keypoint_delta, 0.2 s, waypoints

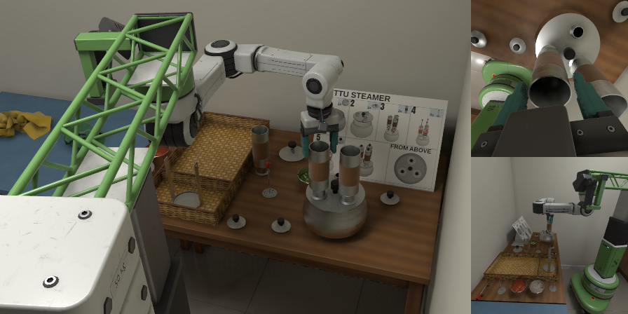R 162 952 1320, 0 100 0, 99 0 15, 71. Base. Camera 1249, -5 59 81, 100 8 0

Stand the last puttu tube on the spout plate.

R497469504492501500510501502 B500500500
